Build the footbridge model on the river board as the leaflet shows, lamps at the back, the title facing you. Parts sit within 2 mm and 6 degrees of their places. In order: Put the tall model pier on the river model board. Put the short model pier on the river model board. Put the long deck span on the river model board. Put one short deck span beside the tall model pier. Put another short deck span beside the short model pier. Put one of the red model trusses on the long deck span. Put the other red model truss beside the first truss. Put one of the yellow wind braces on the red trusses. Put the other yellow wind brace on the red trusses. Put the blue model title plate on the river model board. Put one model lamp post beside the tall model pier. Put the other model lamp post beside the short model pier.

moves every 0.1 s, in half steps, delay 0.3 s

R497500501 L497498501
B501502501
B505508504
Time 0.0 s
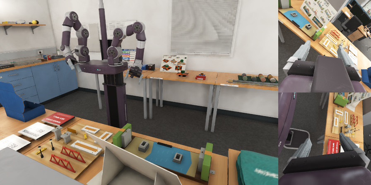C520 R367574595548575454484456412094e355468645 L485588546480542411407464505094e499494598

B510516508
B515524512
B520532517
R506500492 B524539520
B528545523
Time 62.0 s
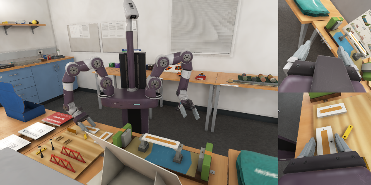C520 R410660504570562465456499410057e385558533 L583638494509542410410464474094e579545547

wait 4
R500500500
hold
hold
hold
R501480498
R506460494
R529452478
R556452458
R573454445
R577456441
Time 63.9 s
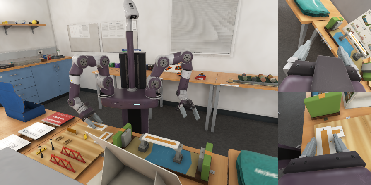C520 R429644489570563466456500410058e404543527 L583638494510542410410464474094e579545547

R587462448498502496500
R589474449
R592488451
R596496453
R598496457
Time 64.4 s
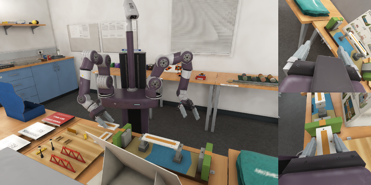C520 R453634473570562465455500411058e421537524 L583638494510542410410464474094e579545547

R599496463498502499500
R600496465
R601496466
R602496469
R603498472501502498500
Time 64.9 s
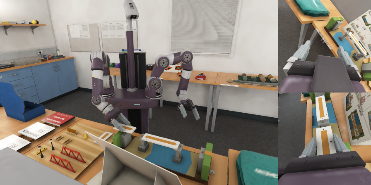C520 R480633461570561464455500411058e435539519 L583638494510542410410464474094e579545547

R604496473
R599496477498502499500
R593496480
R572496485
R547496490
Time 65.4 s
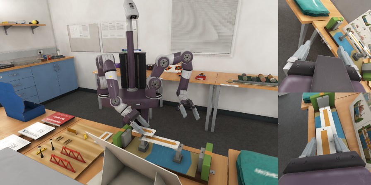C520 R508632453570561464454501411058e449544514 L583638494510542410410464474094e579545547

R523498494
hold
R499498502
hold
B500501500
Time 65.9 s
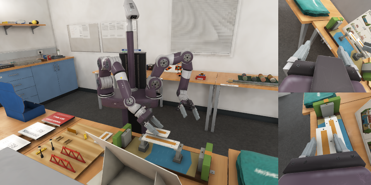C520 R525632449570561463453500412058e459548512 L583638494509542410410464474094e579545547

B504507500
B511518501
B519530503
B525540504
B530547504
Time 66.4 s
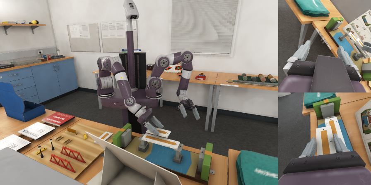C520 R526631449570560463453500412058e460548512 L583638494510541409410464474094e580545546

B532550503
B531549503
B528545504
B523537503
B516526502
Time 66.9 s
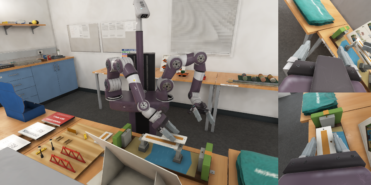C520 R548632432571561464454500411058e480548495 L604639478511542410411464473094e600545531

B508514501
hold
hold
hold
hold
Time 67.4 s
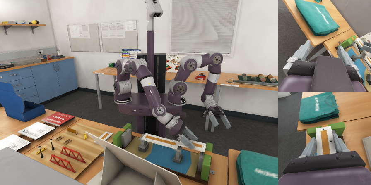C520 R565632420571561465455500411058e496547482 L621639466511542410411464472094e616545520

hold
hold
hold
hold
R494506498
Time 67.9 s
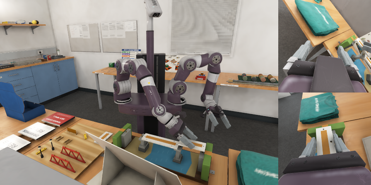C520 R564632420571561464455500411058e496548482 L621638466511542410411464472094e616545519

R492514494499502502500
R492516494
R494512498
R497506501
hold
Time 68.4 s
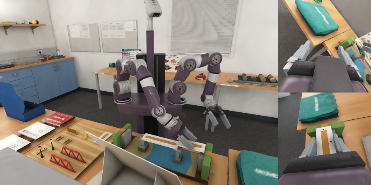C520 R564634420571561464455500411058e496549482 L621638466511542410411464472094e616545519

hold
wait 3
R499500502
R500502500500498500500
R500506500
R497508501
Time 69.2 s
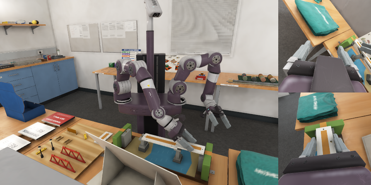C520 R563635419570561463454499411058e496550481 L621638466511542410411464472094e616545519

R497510501
R497510501
R499506502
hold
hold
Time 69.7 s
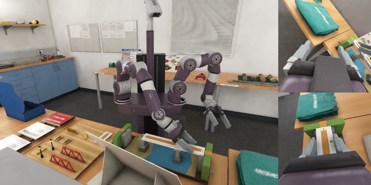C520 R563638419571561464455499411058e497552480 L621638466511542410411464472094e616545519

R497502501
hold
R497502501500500500513
hold
hold
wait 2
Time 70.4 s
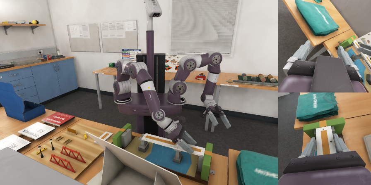C520 R563639419570561464455499411071e497552480 L621638466511542410411464472094e616545519

hold
R499498502
hold
hold
R498498503
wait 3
R499484502
R499468502
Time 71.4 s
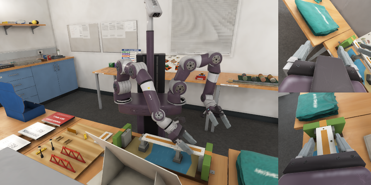C520 R563639419570561464455499411071e497552480 L621638466511542410411464472094e616545519

R499462502
R497466501
R498480499
hold
R499498502
R499498502
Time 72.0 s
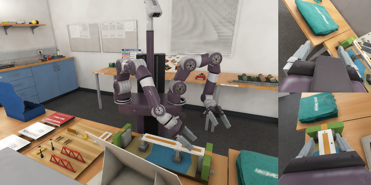C520 R563632420570561464455499411071e496547482 L621638466511542410411464472094e616545519

B500501500
B497508500
B491521499
B485535499
B481545499
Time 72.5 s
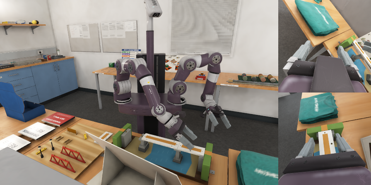C520 R563631419571561464455499411071e496547482 L621638466511542410411464472094e616545519

B479549498
B479548498
B481542499
B486531499
B493516499
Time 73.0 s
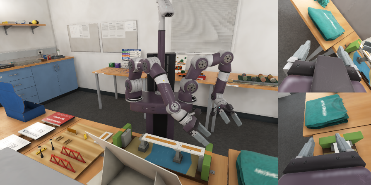C520 R586631426570561464455499411071e515547488 L643639473511542410411464473094e636545525

hold
hold
hold
hold
hold
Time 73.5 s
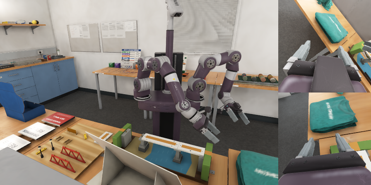C520 R596631429570561463454499411071e529547492 L654638476511542410410464473094e650545529

hold
hold
hold
hold
R496498502
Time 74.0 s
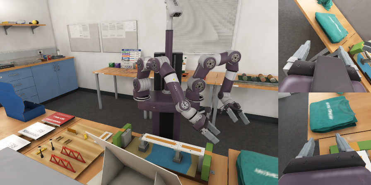C520 R596631429570561463454499411071e529547492 L654638476511542410411464473094e650545529

R481498504502506501500
R459500504501512503500
R431500507502518504500
R410502510506524506500
R397502511506528509500
